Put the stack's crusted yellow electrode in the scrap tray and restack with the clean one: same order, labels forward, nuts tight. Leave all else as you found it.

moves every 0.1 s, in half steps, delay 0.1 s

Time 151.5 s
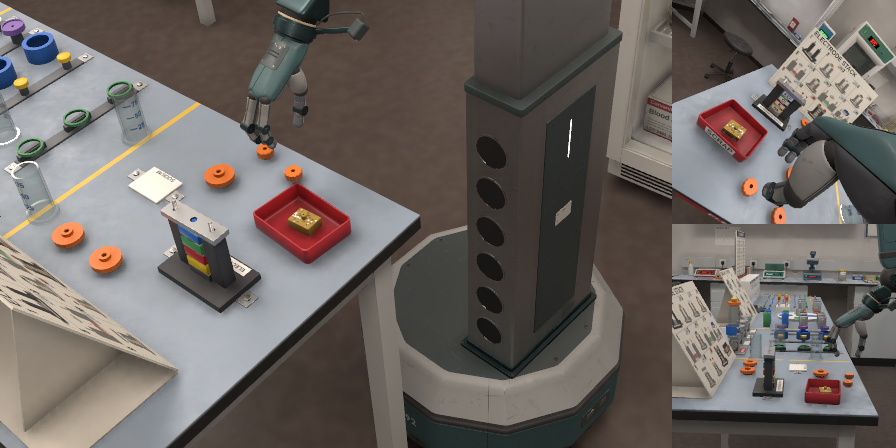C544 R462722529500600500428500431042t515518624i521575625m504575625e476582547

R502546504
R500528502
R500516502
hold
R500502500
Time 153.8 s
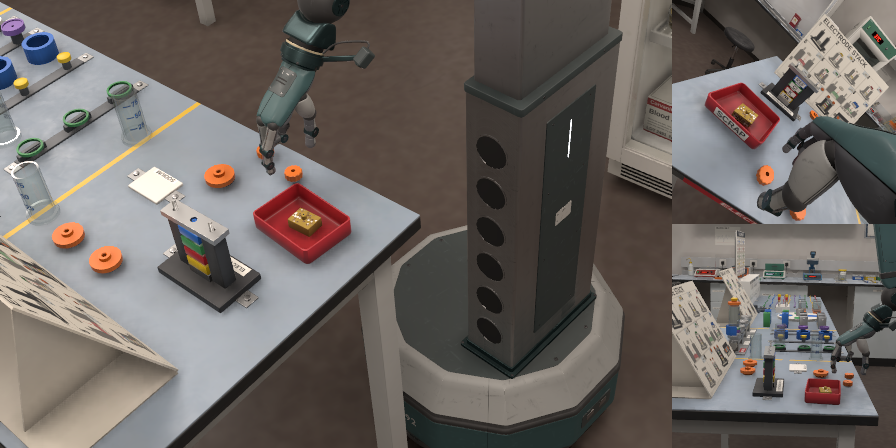C544 R462731529500600500428500431037t515512624i515583625m506544574e475591546

R500514500t500503500m500500499
R500514500i500496500m501500500
R500514500t500502500i500496500
R500512500t500500499i500499500
R500512500t500505499i500495499m500500499
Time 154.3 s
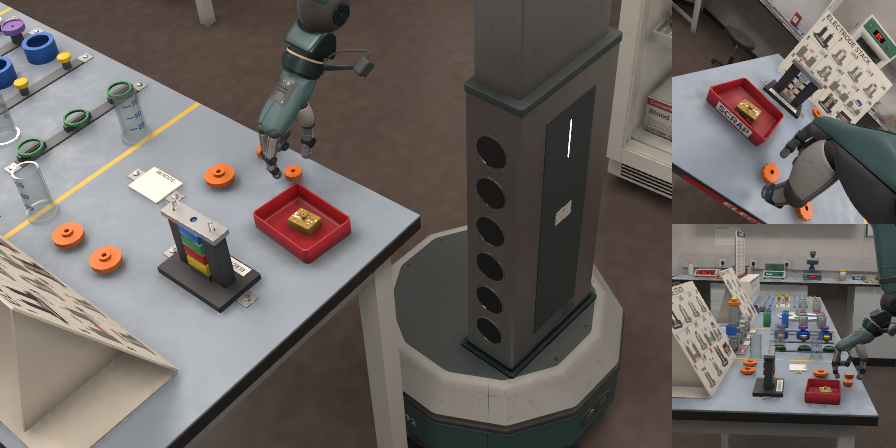C544 R462735529500600500428500431027t515517624i515575625m507544574e475595546

R500510500t500502500i500499500m499500500
R500510502t500503500i500497500
R500508502t500499500i500501500
R500506500t500500501
R500504500
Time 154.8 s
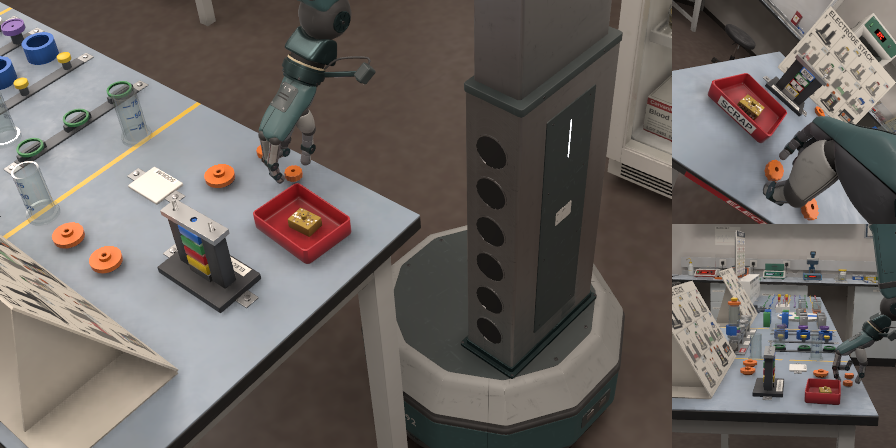C544 R462738529500600500428500431023t515520624i516573625m506544574e475597547

R500504500
R500504500
R502504500
Rt500500499
R500502502
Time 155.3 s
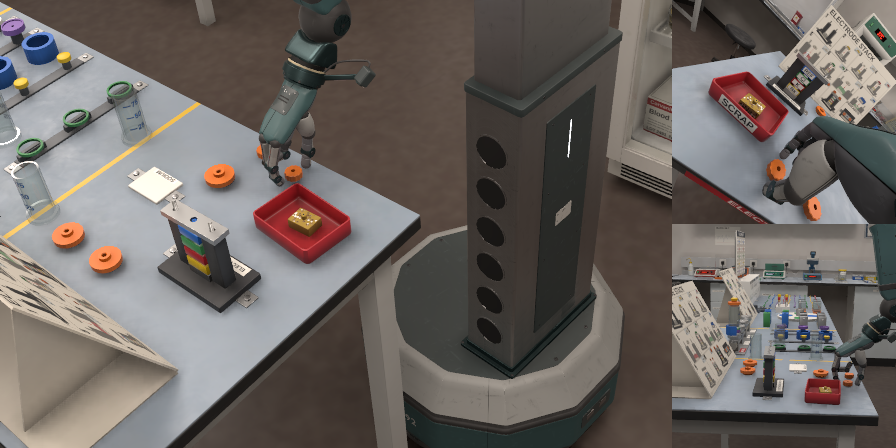C544 R462739529500600500428500431024t515520625i516574625m506544574e475598546

Rt500506500i500496501
R500502500t500505500
Ri500496500
Rt500505500i500493500
hold
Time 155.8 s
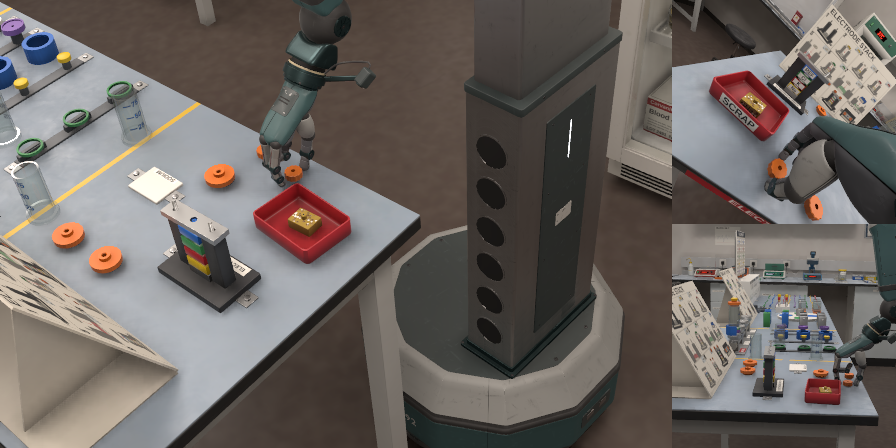C544 R462739529500600500428500431017t515525624i516570626m506544574e475599547

Rt500504500i500494500
Rt500501500i500497499
Rt500505499i500494498m500500499
Rt501509497i501490497m500500497
Rt501511497i501489497
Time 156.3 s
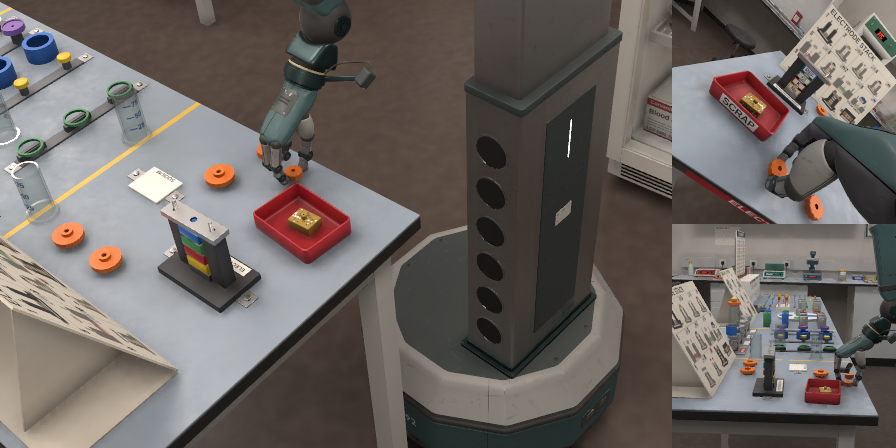C544 R462739529500600500428500431012t515527625i515565625m506544574e475599547

Rm500500497
Rm500500497
Rt501511497m500500497
Rm500500497
hold
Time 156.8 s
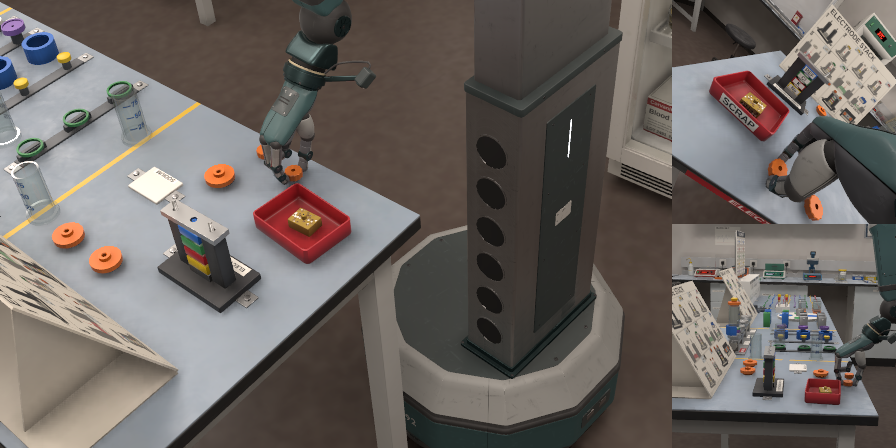C544 R462739529500600500428500431011t515528624i515564625m506544569e475599547

R500496500m500500497
R500480500
R500460500t500510498m500500497
R497434492
R492414479500498498500
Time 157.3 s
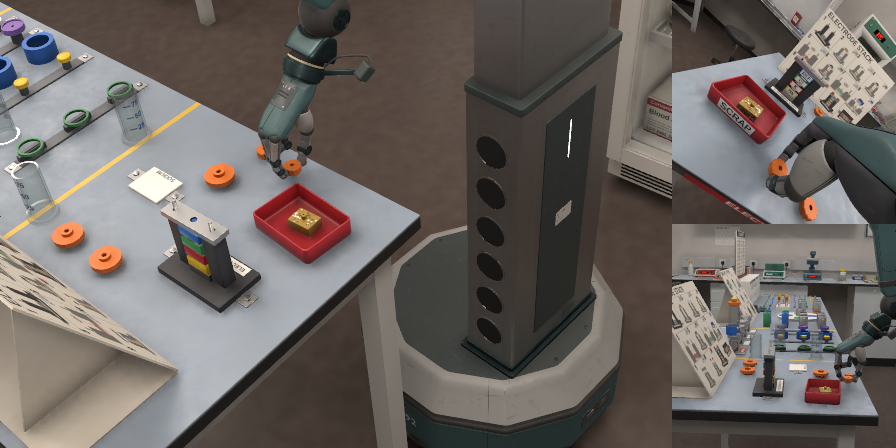C544 R462733529500600500428499431011t515528624i515564625m506544564e475591546

R484408460500496500500t501511497m500501498
R477416442500494500500
R473430425502492500500
R468444413502490500500
R464460406500492500500
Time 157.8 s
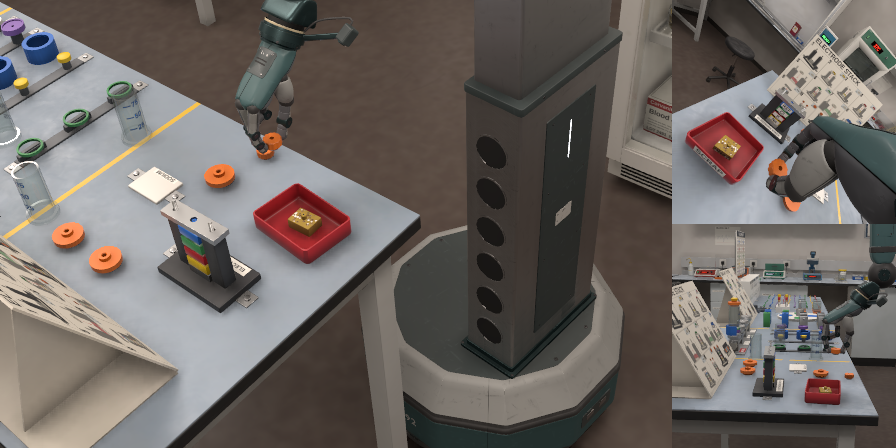C544 R457712515500600500432500427012t515528624i515564625m506545562e480571545

R463470402500492500500
R463478400500492500500
R463484400500494500500
R464490404498494500500
R468494415498494502500
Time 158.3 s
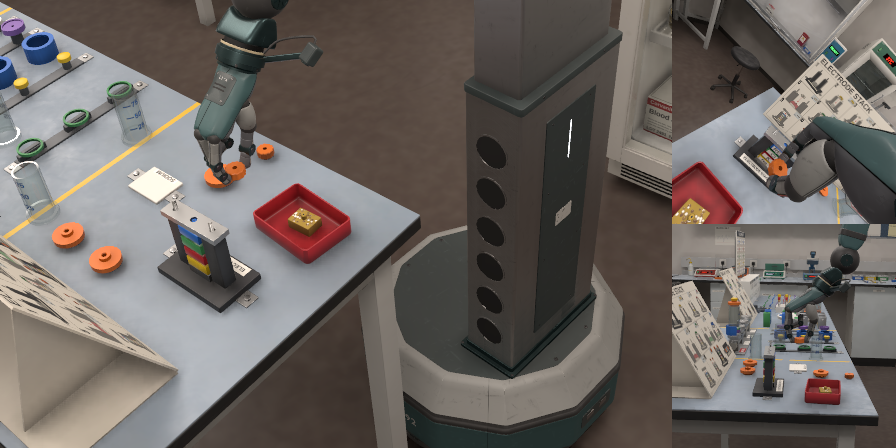C544 R446706489500600500437500422012t515528624i515564625m506545562e484573541

R474498433
R482500452
R491500471500498500500
R495498484
R499498494
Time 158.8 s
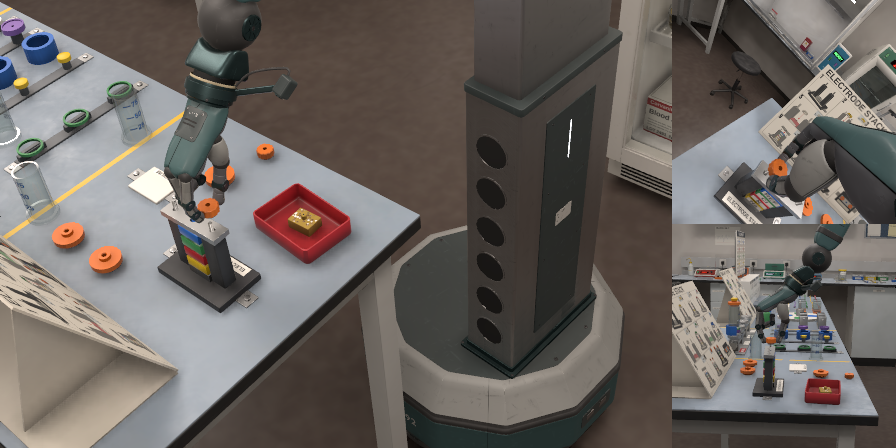C544 R441705475500600500439500420012t515528624i515564625m506545562e485579539

hold
R500500500
hold
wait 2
R500510502
R502520502500502498500
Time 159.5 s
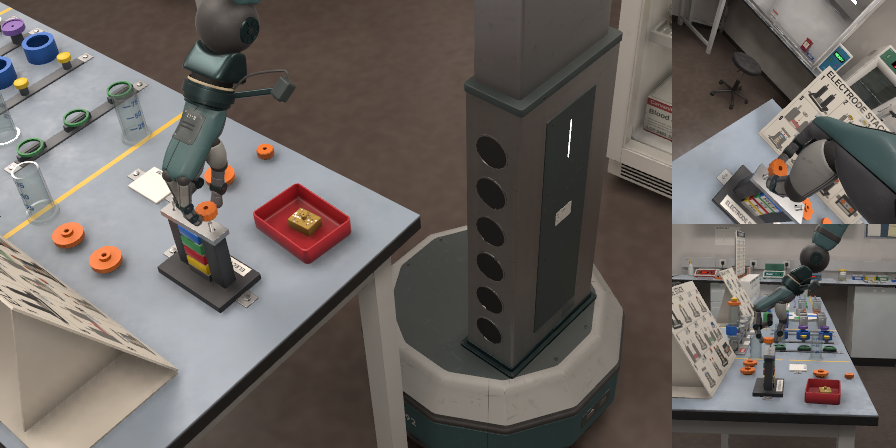C544 R441705474500600500440500420012t515528624i515564625m506545562e485580538

R502522502
R500518500
R500516500
R500510500
hold
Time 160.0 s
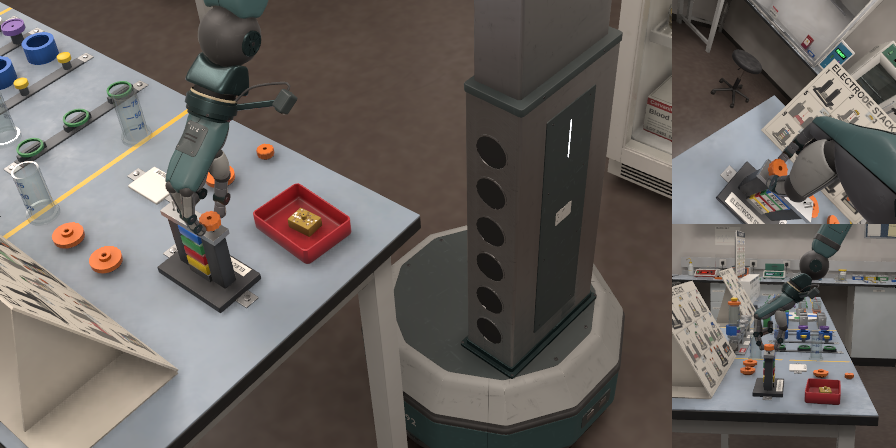C544 R441711474501600500439501421012t515528624i515564625m506545562e485585538

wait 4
Rt500508498i501492498
Rt500503499i500497499
Rt500499500i500501500
Rt500497500i500503500
Rt500495500i500505500
Rt500490500i500510500m500499505
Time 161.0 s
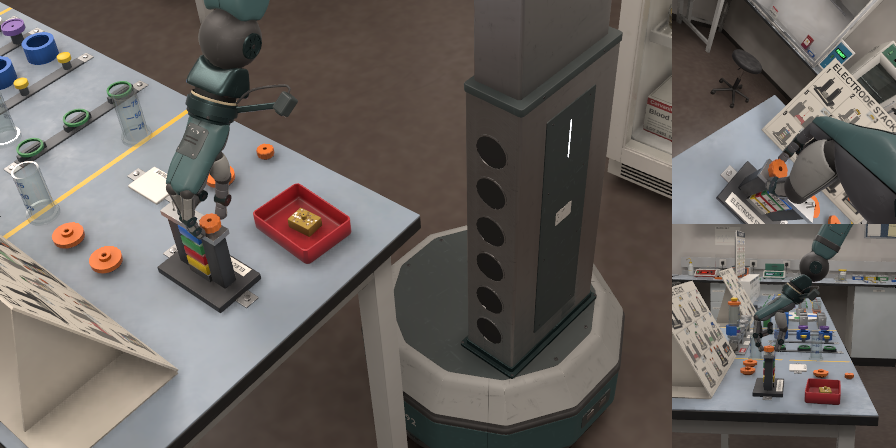C544 R441711474501600500439500421017t514525624i515568625m506545562e485585538

Rt501493500i500508500m500498507
Ri500504500m500499509
Rm500500506
Rm500500504
R502502502t500496500i500504500m500500502
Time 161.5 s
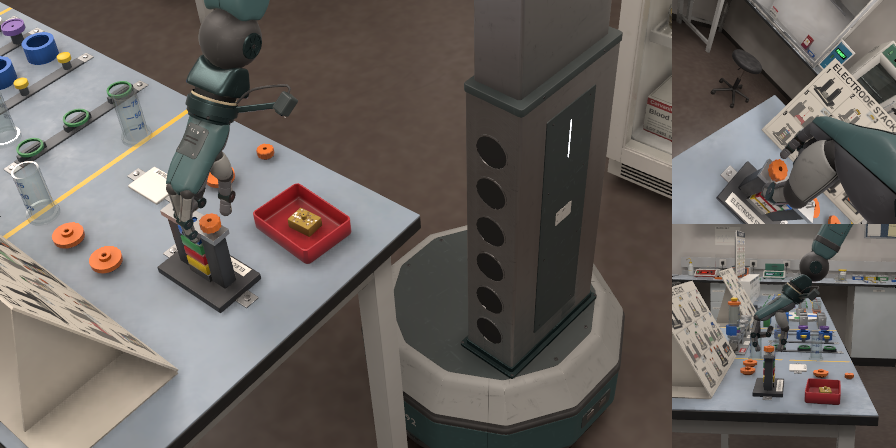C544 R441711474501600500439500421027t515518624i515575626m506543572e485585538

R505502509m500500502
R511502517500500502500
R516500524
R519500530
R505500533
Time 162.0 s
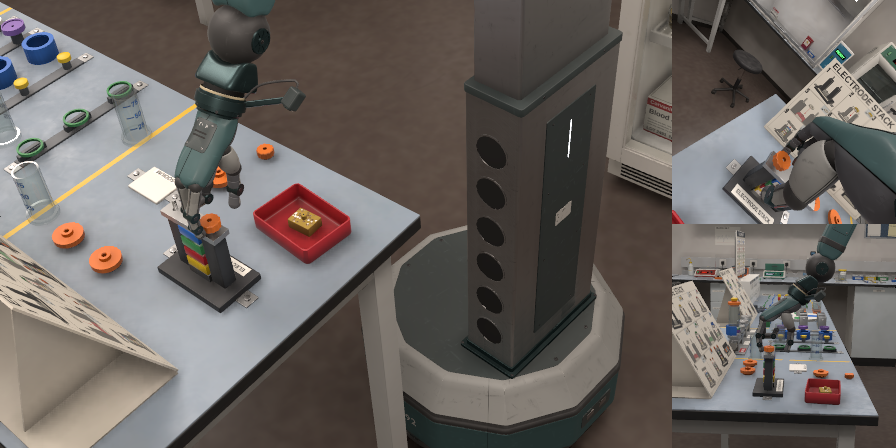C544 R444711479500600500439499421035t515514624i515585626m506543574e485582538

R491502537502502502500i501494500
R493502537i501489500
R503500528i501488499
R515498511i501492499
R523500494500498498500i500498500
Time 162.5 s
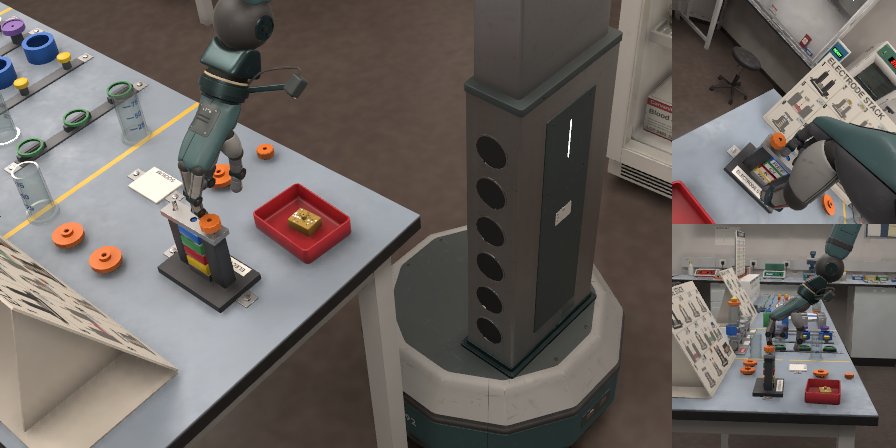C544 R444711486499600500438499421031t515514624i515576625m506543574e483580540

R528500480i500502500
R531500469498496496500i501505501
R526502458i501508501
R514504455i501512502
R497504468i500515501
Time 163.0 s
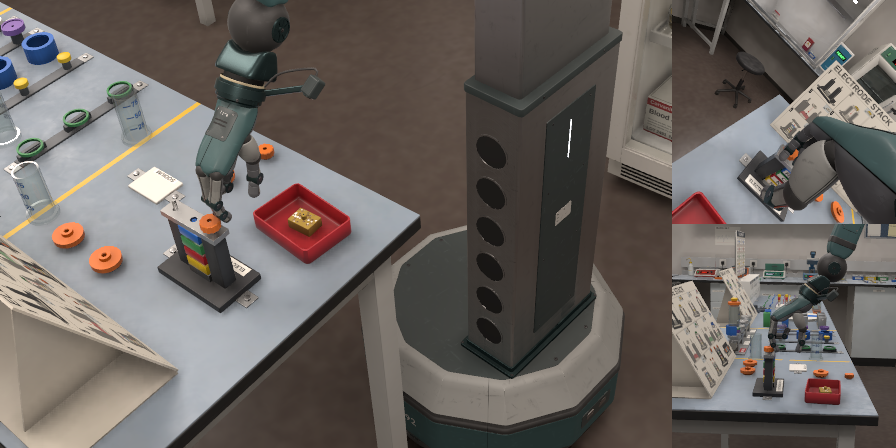C544 R450711479501600499440500420030t515514624i516576625m506543574e487581537

R485502487i500508500
R477498506i499500500
R474498520502502502500i499496500
R473500530502502502500
R474500540502504502500i498492499
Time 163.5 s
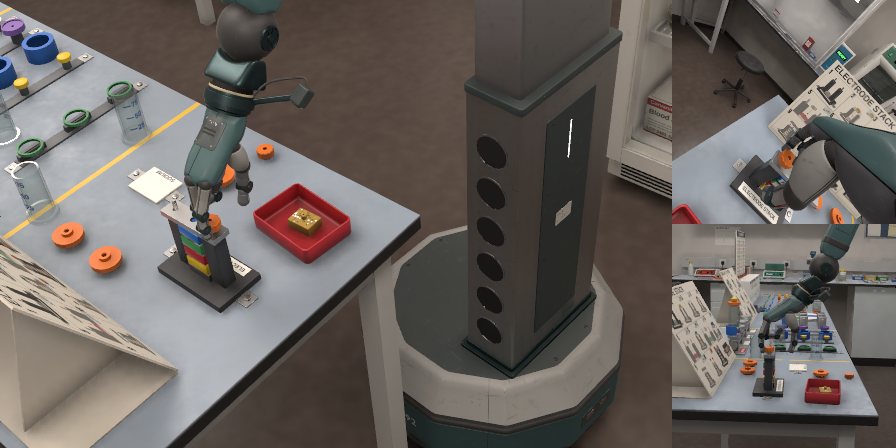C544 R444711479500600500440500420037t515514624i516588625m506543574e485582538

R486500543i498488499
R503500534i500487500
R515498513i501492500
R522500496500498500500i501500500
R526502482498498498500i500503500
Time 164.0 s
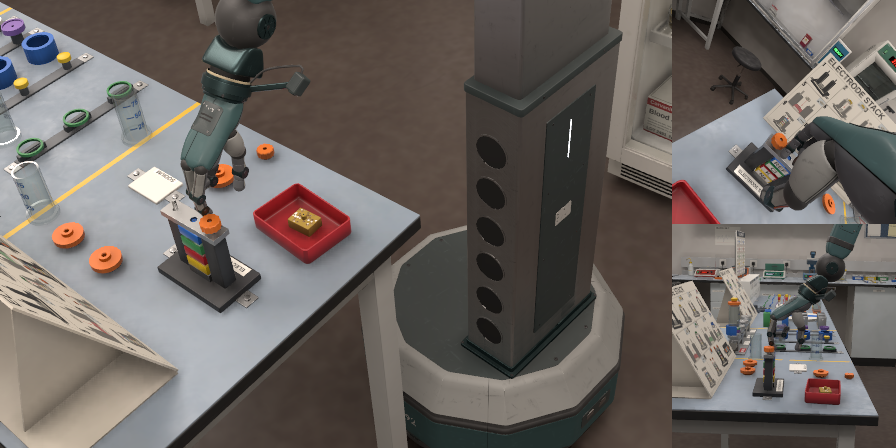C544 R445711485499600501438500421029t515514624i514573625m506543574e484579540

R529500468498496498500i501506501
R526502456498496498500i501509501
R516504453i501513501
R499504466500498498500i500516501
R485502487i500510501
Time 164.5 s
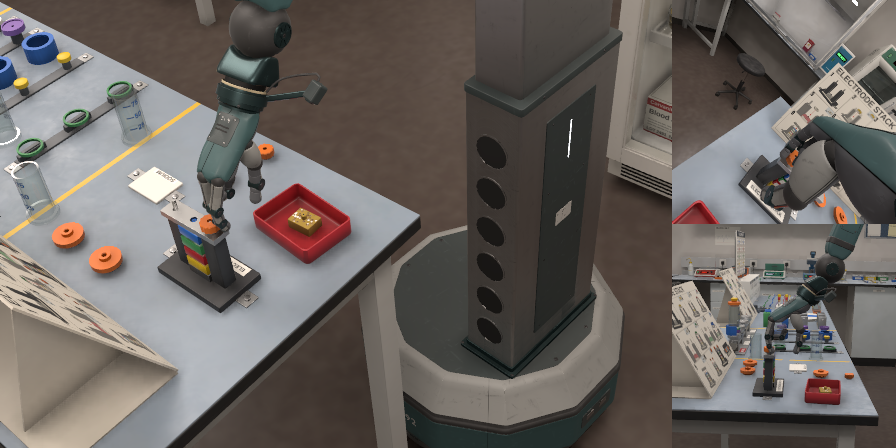C544 R449712477501600499440500420033t515514624i516581625m506543574e487581537

R477498508500502502500i500499500
R474498520502502502500
R475500528504502502500i499494499
R476500538502502502500i498491500
R486500543502504502500i498488500
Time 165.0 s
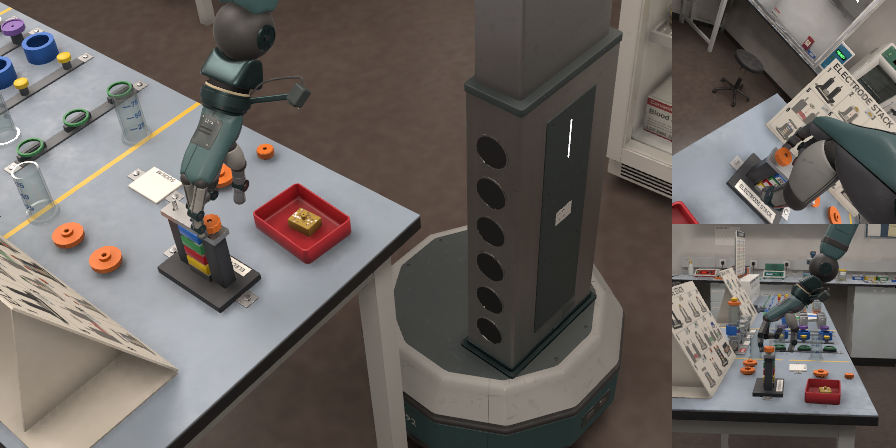C544 R443711481499600500439500421037t515514624i515588625m506543574e484581539

R501500534i499486500
R517498514500500500500i500490499
R522500496i500499500
R528502482498498498500i501504500
R529502470498496498500i501506501
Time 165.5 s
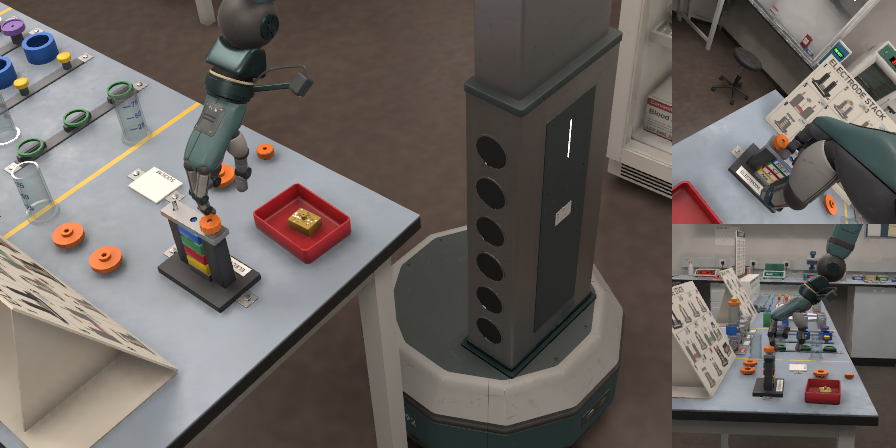C544 R446711485500600500438500421028t515514624i514572624m506543574e484579539

R526502458498496498500i501509501
R516502453i501513501
R499504466500498498500i500515501
R483502486
R477498508500502502500i500499500
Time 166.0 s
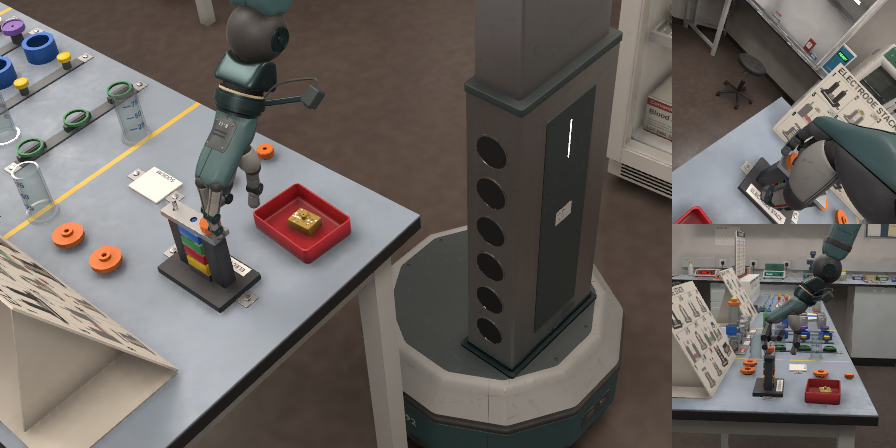C544 R448712477501600499440500420034t515514624i516583625m506543574e487582537

R476498520502502502500i500496500
R475500530504502502500i499495500
R474502540i498492500
R486500543502504502500i498488500
R501500534i499486500
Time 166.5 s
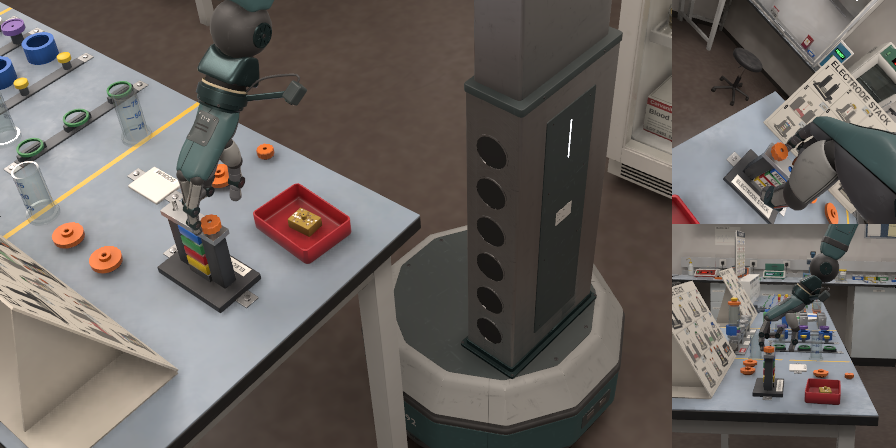C544 R442712484499600501439500421034t515514624i514583625m506543574e483581540

R517498514500500500500i500490499
R522500496i500499500
R526502482498498498500i500503500
R529500470498496498500i501506501
R526502458498496498500i501510501
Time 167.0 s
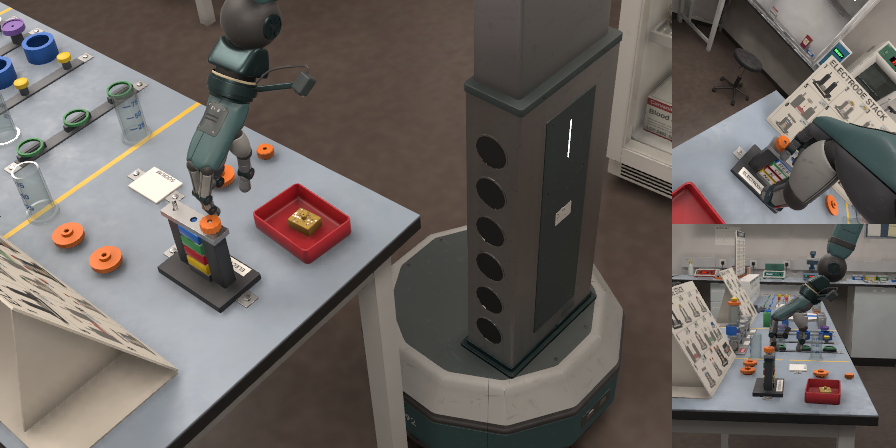C544 R448711484500600499439500421027t515514624i515570624m506543574e485579539

R516504453i501513501
R499504466i501515501
R483502486i500508500
R477498508i499499500
R476498518502502502500i499496500
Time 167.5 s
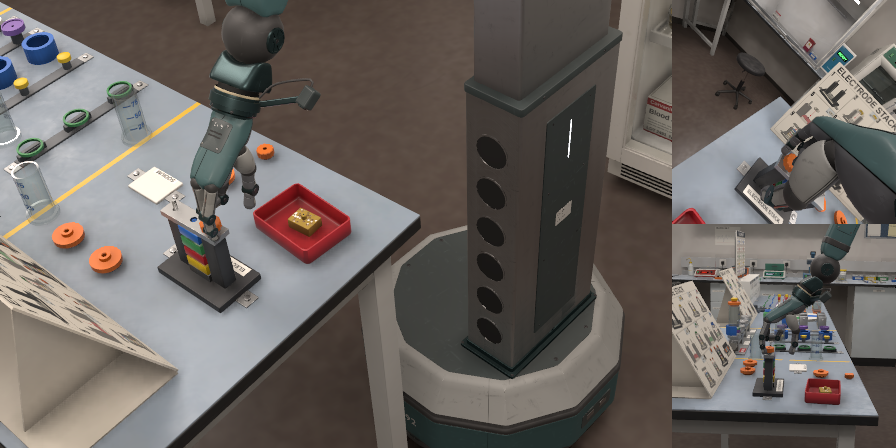C544 R447712477501600499440500420034t515514624i516583625m506543574e487582537

R483500514
Ri498492499
Ri498491499
Ri499489499
R501500508i499488500
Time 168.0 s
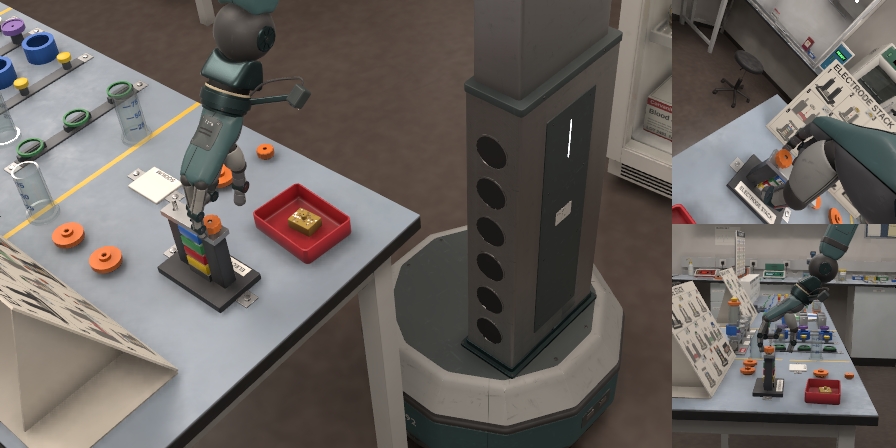C544 R445711478500600500440500420036t515514624i515586625m506543574e485582538

R494500518500502500500i499486499
R487500533502502502500i500485499
R488500541i500484499
R501500538502502500500i502483499
R512498519
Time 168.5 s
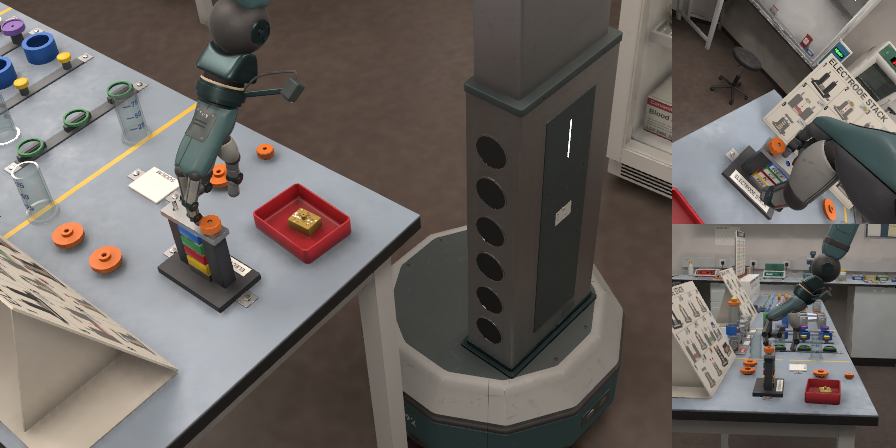C544 R442711485499600501438500421029t515514624i515572624m506543574e483580540

R520500502i501503501
R525502486498498498500i500508501
R528500474498498498500i500508501
R527500464498496498500i500510501
R518502457498496498500i500513501
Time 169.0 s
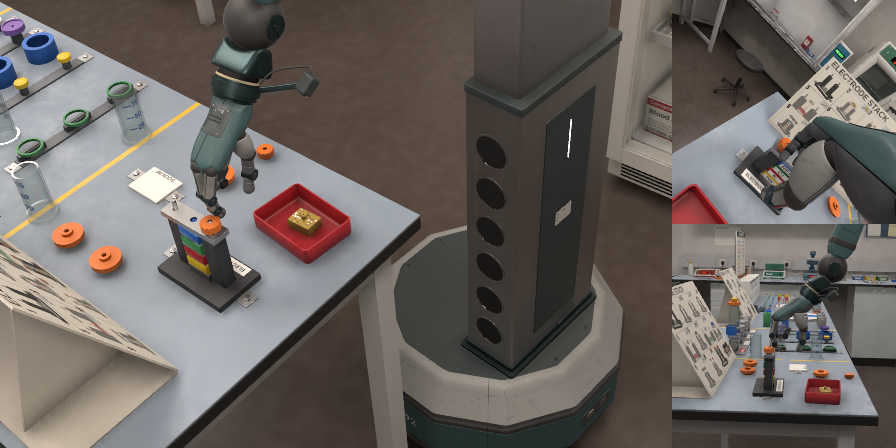C544 R449711482500600499439500420027t515514624i516570624m506543574e486580538

R503502462i500515501
R488502479i499514500
R480500498500502500500i500501500
R475498514502502502500i500496500
R476498526502502502500i500495500
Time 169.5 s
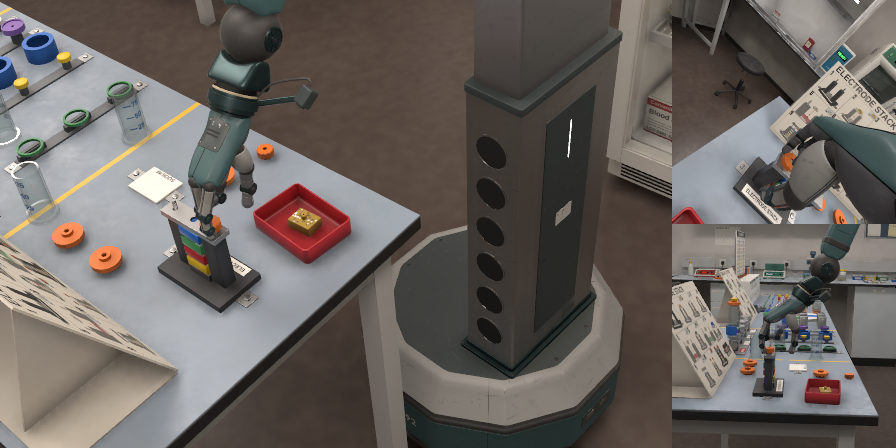C544 R446711478500600500440500420035t515514624i516585625m506543574e486582538

R475500536502504502500i499493500
R480500542502504502500i498490500
R494500542i499487500
R512500523i500487499
R522500502500498500500i500496500
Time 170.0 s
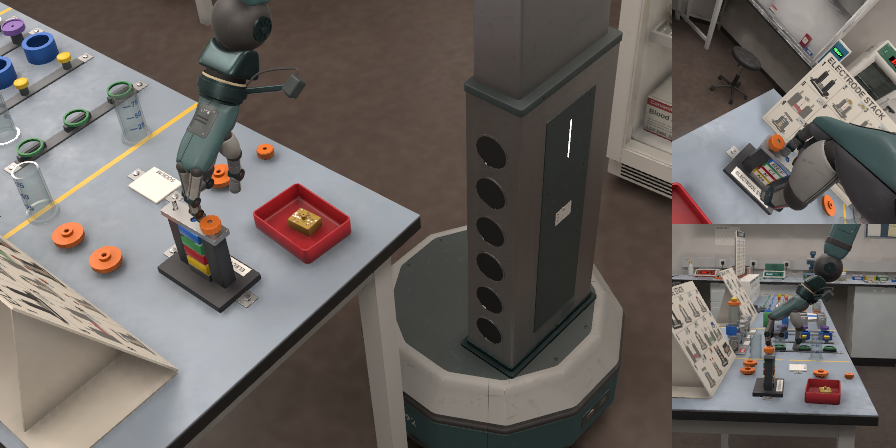C544 R443711485499600500438500421032t515514624i515578625m506543574e483580540

R525500486500498498500i500502500
R526500474498498498500i501505500
R528500462498496498500i501507501
R522502454498496498500i501511501
R508504459i501514502
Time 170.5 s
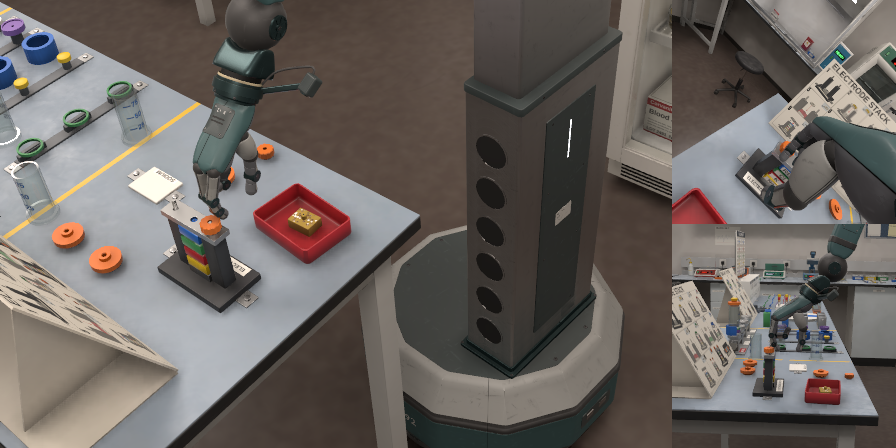C544 R449711481500600499440500420027t515514624i515570624m506543574e486579538

R490504477i500513501
R480500500500500500500i500502500
R474496516502502502500i499497499
R477498512i499496500
R480502502i498493500
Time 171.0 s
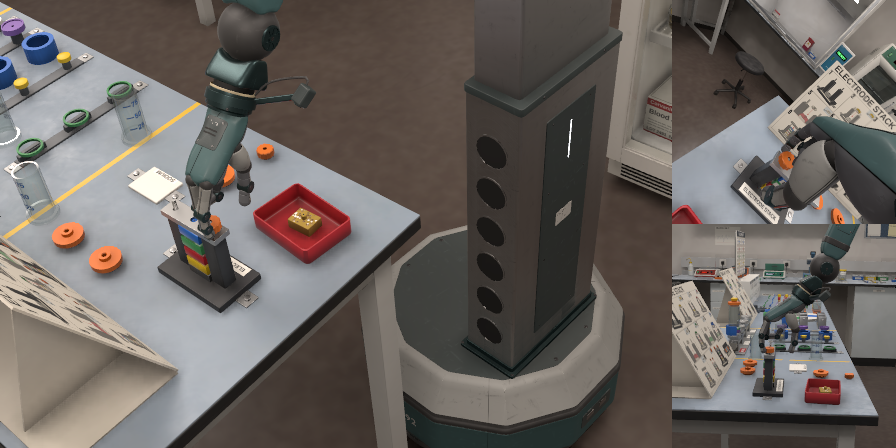C544 R446711478500600500440500420035t515514624i517585625m506543574e486582538

R484500501i498493500
Ri498493499
hold
Ri499494499
R500500504i500494500
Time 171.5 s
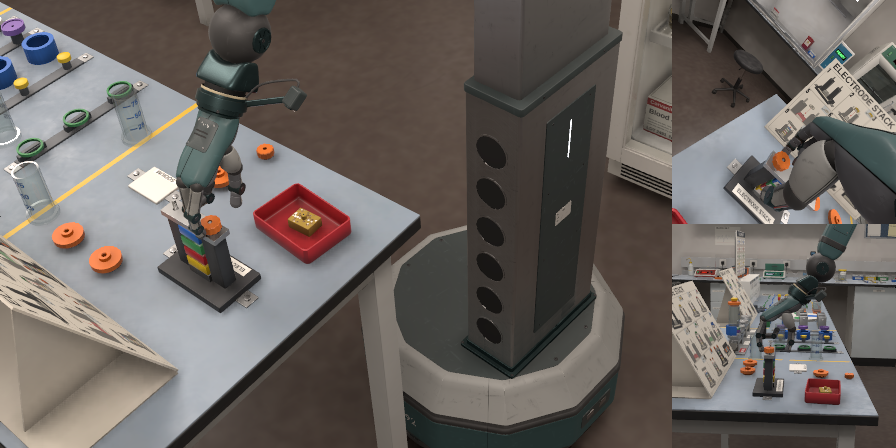C544 R443711477500600500439500421033t515514624i514581625m506543574e485583538

Ri501494500
Ri501494500
R502492504i500493500
R502480504
R500472504
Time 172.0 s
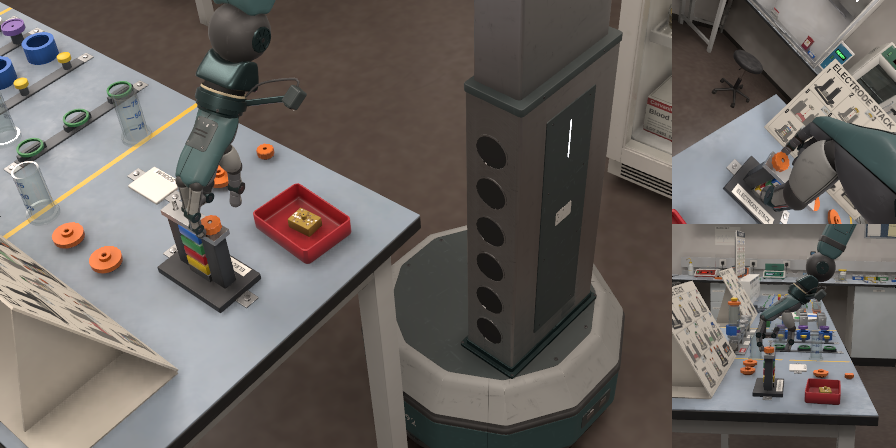C544 R443710477500600500439500421033t515514624i515580626m506543574e485581538

R502472504
R502476502i501498499
R500486500i500503500
R498492500i500505500
hold
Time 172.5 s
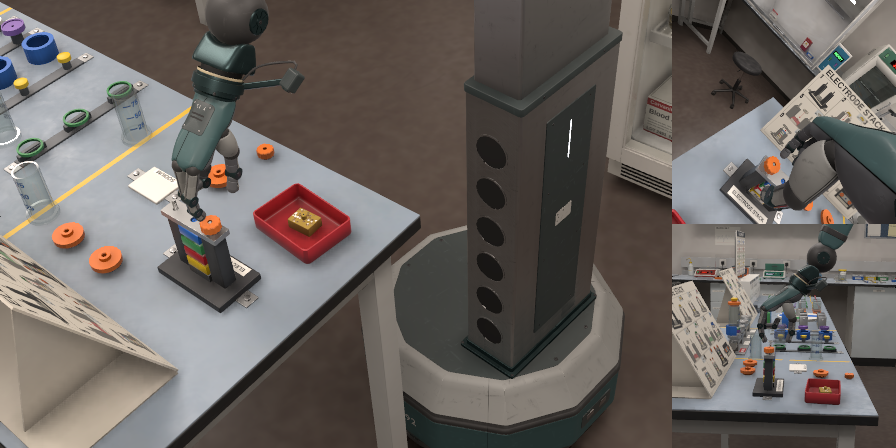C544 R443705478500600500439500421031t515514624i515577625m506543574e485577539

hold
hold
hold
B496500500
B487500500
B474500500
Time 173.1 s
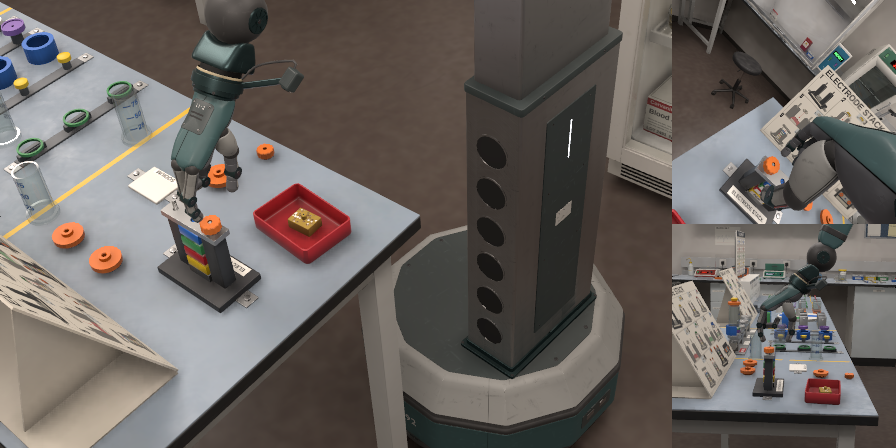C544 R444705477500600500439500421032t515514624i515579625m506543574e487577537

B461500500
B451500500
B443500500
B438500500
B436500500
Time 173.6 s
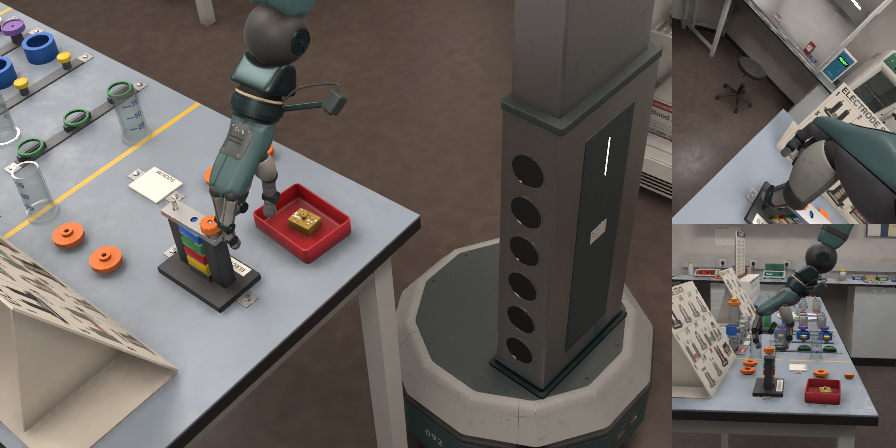C544 R461705460500600500439500421032t515514624i515579625m506543574e505577519

B437500500
B440500501
B447500501
B456500500
B468500500
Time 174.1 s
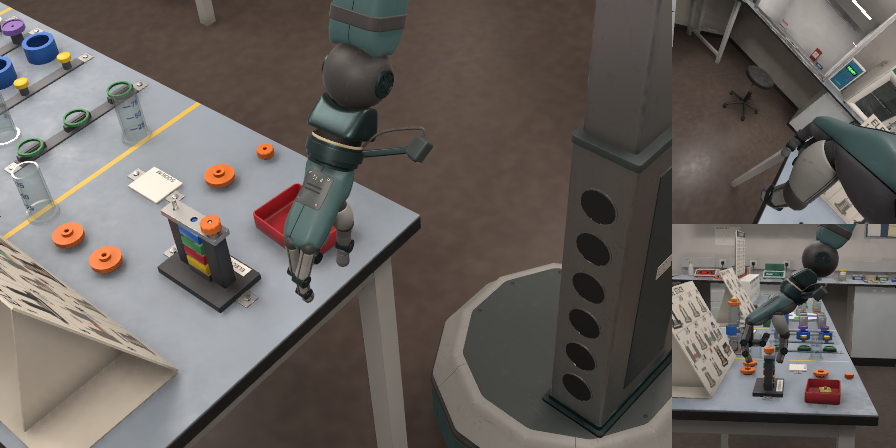C544 R483705437500600500439500421032t515514624i515579625m506543574e526577497

B482500500
hold
hold
hold
hold
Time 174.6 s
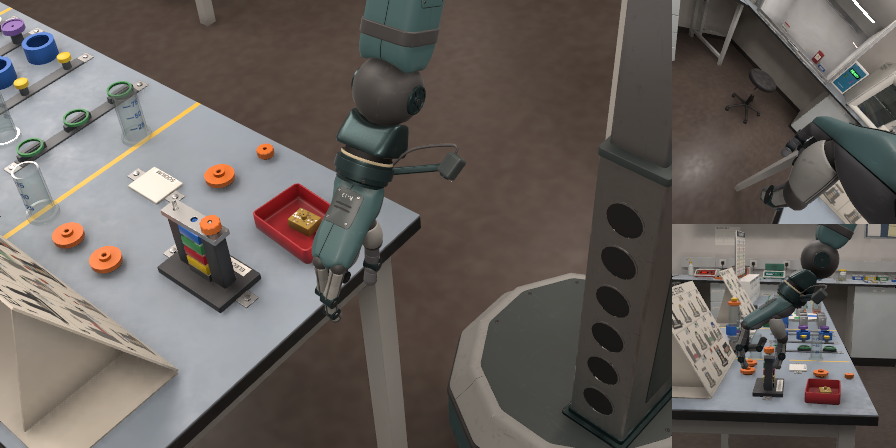C544 R487705433500600500439500421032t515514624i515579625m506543574e529577494

hold
hold
hold
hold
hold
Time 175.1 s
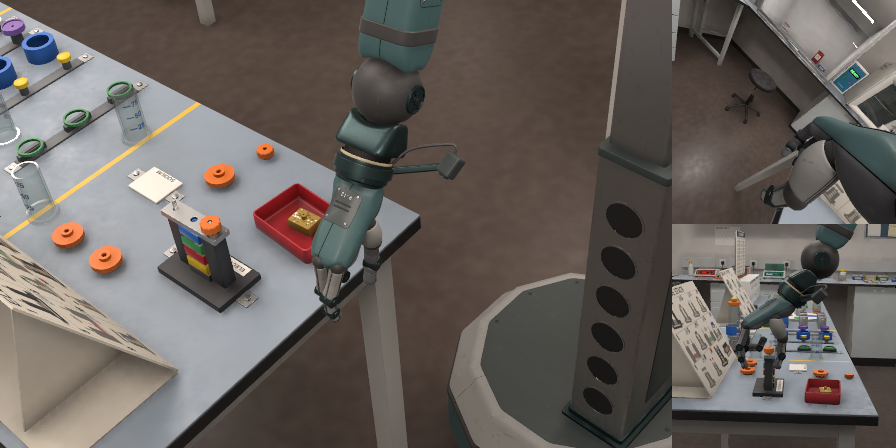C544 R487705433500600500439500421032t515514624i515579625m506543574e529577494

R494500518500502500500t500504500i500497500
R486500541500506500500t500505500i500495500
R478500570500512500500t500505500i500495500
R472498590500516500500t500504500m500500499
R469500602500518500500t500501500m500501500
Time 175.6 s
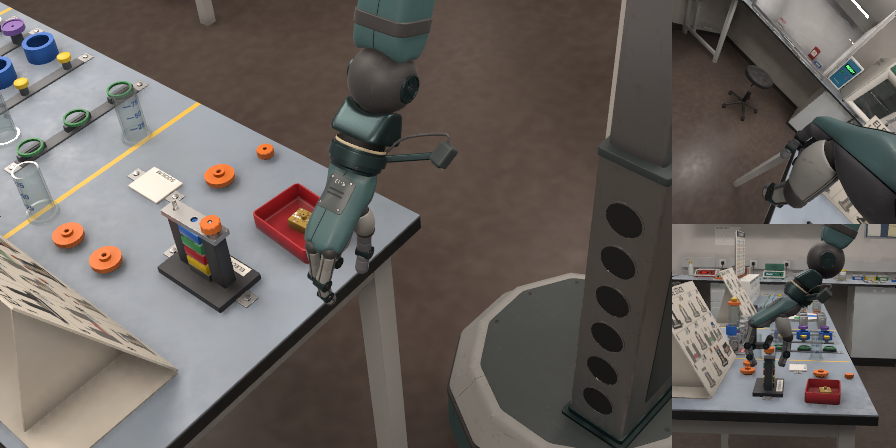C544 R484705444500600500434500424025t515519624i515575625m506543574e525573499

R464500605500518500500t500503500i500496500
R464502605500520500500t500499500i500499500m500500501
R462502607500520500500t500499500i500501500
R462504607502520500500t500499500
R464506609502522500500i500501500
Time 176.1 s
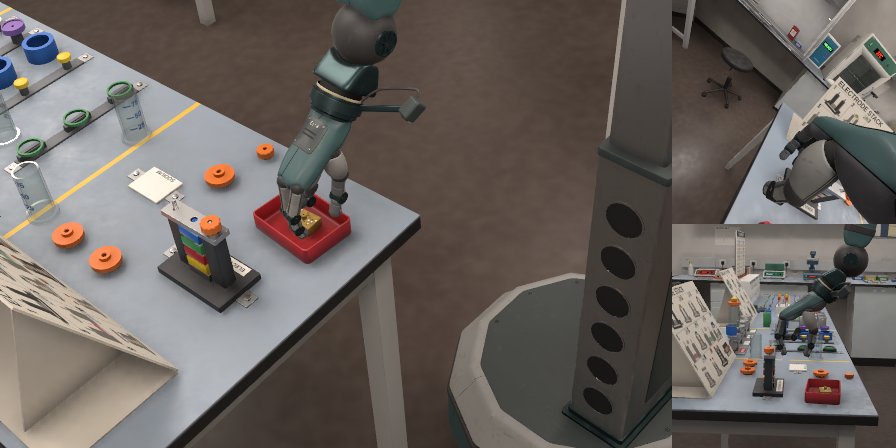C544 R475705471500600499422499437024t515520624i515574625m506544575e516569511

R464506609500522500500
R464506607500522500500
R464508607502524500500
R464512609502524500500
R464514609500524500500
